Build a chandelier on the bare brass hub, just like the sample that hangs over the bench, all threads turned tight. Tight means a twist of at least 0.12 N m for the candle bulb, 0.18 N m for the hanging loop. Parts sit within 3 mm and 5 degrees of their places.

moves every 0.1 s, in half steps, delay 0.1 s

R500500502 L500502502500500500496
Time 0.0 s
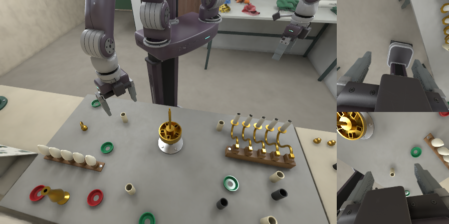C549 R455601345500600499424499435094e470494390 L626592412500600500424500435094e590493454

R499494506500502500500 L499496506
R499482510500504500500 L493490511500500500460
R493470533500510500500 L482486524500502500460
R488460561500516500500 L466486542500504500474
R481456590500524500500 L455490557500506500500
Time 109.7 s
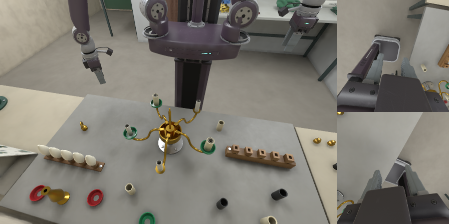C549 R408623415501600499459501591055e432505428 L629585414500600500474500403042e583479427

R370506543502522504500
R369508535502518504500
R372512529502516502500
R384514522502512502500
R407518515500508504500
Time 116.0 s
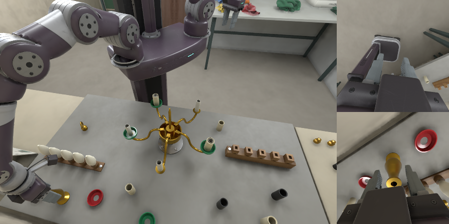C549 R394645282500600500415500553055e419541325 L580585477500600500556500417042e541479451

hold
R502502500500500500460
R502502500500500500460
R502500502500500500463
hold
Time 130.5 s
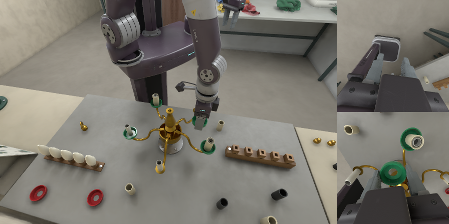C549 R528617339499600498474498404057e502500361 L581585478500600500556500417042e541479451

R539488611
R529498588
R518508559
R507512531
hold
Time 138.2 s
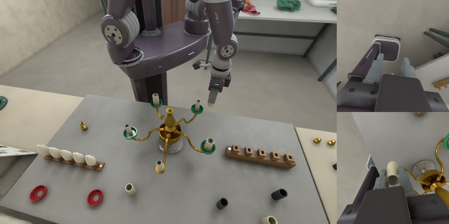C549 R543614368499600498471497404027e508499378 L581585478500600500556500417042e541479451

R471486507
R488498501
hold
hold
hold
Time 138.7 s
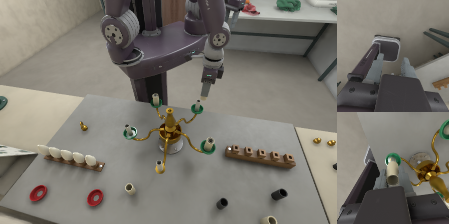C549 R536608370497600498475497403027e502494380 L581585478500600500556500417042e541479451

hold
hold
R496502498
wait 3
R490508501
R482514504
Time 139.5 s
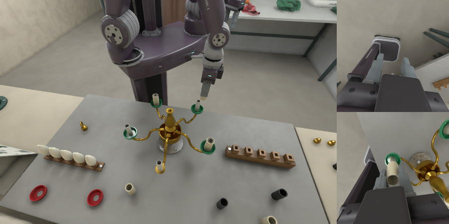C549 R536608370497600498475497403027e502493380 L581585478500600500556500417042e541479451

R478520506502500500500
R478522504
R486520501
R494516501
R498512500
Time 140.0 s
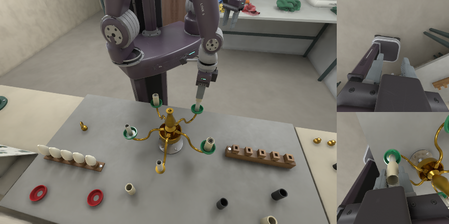C549 R532613371497600498475498403027e503495379 L581585478500600500556500417042e541479451

R498510500
R498508500
R498508498
R498506498
hold
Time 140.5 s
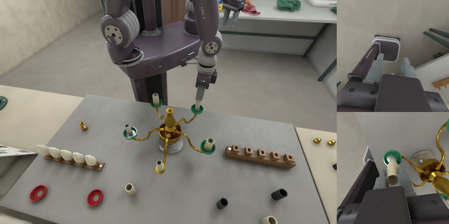C549 R532615371497600498475498403027e504496379 L581585478500600500556500417042e541479451

hold
R498512500
R498524500
R498538498
R498546498
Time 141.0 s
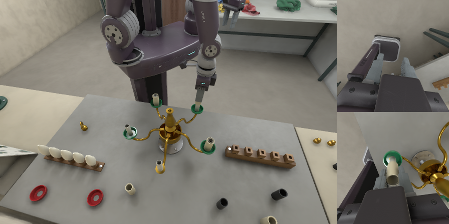C549 R532618371497600498475498403027e506498379 L581585478500600500556500417042e541479451

R498546498
R498542498
R498532498
R498520500500500498500
R498510500
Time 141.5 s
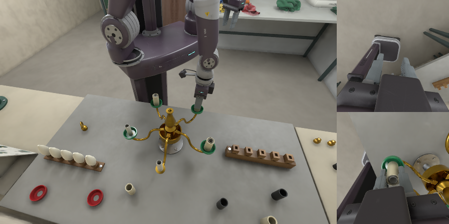C549 R532628371497600498475498403027e512506377 L581585478500600500556500417042e541479451

hold
hold
R498502498500500500515
hold
hold
R498502500
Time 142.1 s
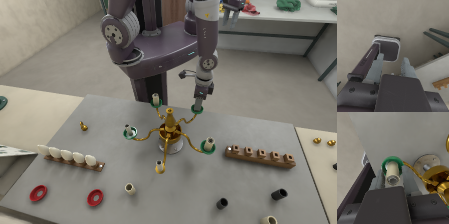C549 R532629371497600498475498403040e512507377 L581585478500600500556500417042e541479451

R498500500
R498488500
R500470500
R500446498500496500500
R494426497500494500500
R483404488502486500500
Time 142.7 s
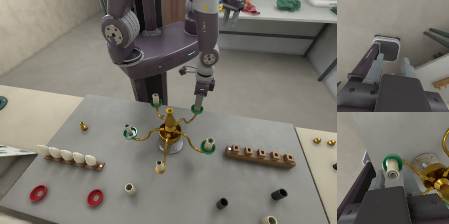C549 R532622371497600498476498403042e508502378 L581585478500600500556500417042e541479451

R465392473502474500500
R439402456502452502500
R414424442502438504503
R395454436502452502500
R385476435
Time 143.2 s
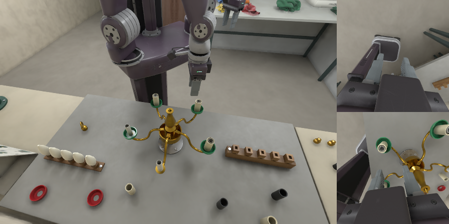C549 R521598363499600499507499400045e486484378 L581585478500600500556500417042e541479451

R379496438500518502500e442476486 Le496500498
R378508442498546502505e454484480
R376520448498560502500e460494480
R373526456498566502503e460504478
R370530465498568502500e459508472
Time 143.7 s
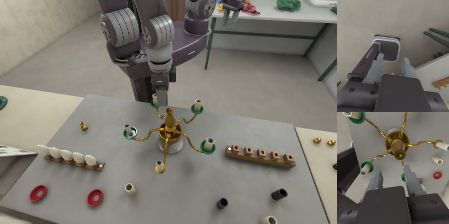C549 R494596348500600500496500400050e470479373 L581585478500600500556500417042e541479451

R369534473498566504500e456512466
R368538483498554504500e448514463
R369538493498538502503
R370538505
R369538513498506504500
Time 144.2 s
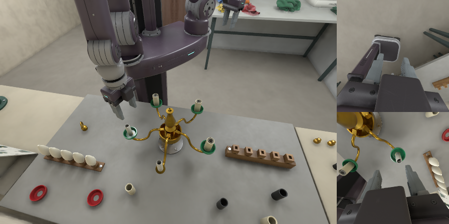C549 R457605340501600500443501418056e457483363 L581585478500600500556500417042e540479451

R370538523500506504500
R372540531500512504500
R375542538500524504500
R378546544500534502500
R380550548500542502500
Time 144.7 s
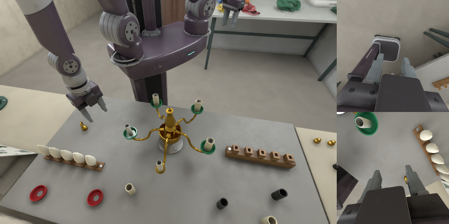C549 R424615346501600500434501425056e433491358 L580585478500600500556500417042e540479451

R384554552500548504500
R393564555502546504500
R401574554502540504500
R420584548500532504500
R441584538500522504500
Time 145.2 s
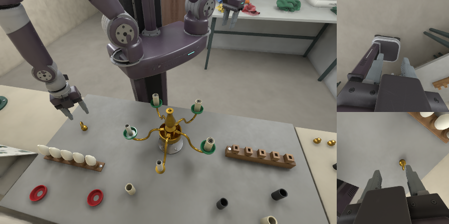C549 R395630359501600500411501454056e407505365 L580585478500600500556500417042e540479451

R468568521500512502500
R487546509500506502500
R496524502
hold
hold
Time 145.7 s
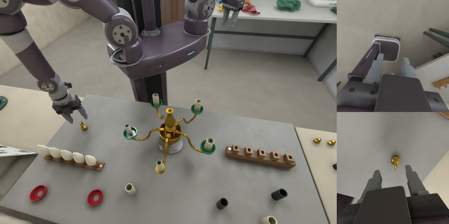C549 R387644364500600500407500464056e397519368 L580585478500600500556500417042e540479451

hold
hold
hold
R504502500
hold
R504502500
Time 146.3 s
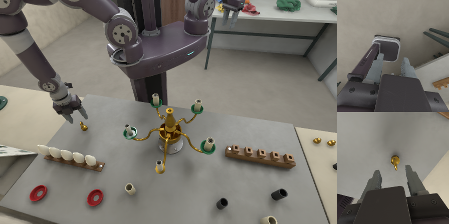C549 R387644365500600500407500464056e397520368 L580585478500600500556500417042e540479451

hold
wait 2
R496510498
R492522497500498500500
R490540497
R492556499
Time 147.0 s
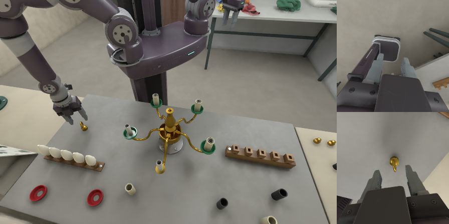C549 R386647364500600500407500464056e396522368 L580585478500600500556500417042e540479451

R498562500
R500560500
R502548500e487540495
R502534500e490526497
R502518500e496510496
